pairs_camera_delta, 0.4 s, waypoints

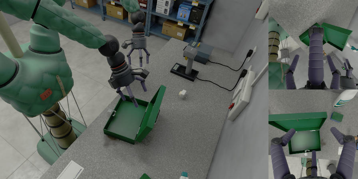R 7 40 718, 40 79 46, 8 47 -88, 102. L 29 -133 945, 4 95 30, 92 8 -39, 102. Camera 831, 3 -67 -74

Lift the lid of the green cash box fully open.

done
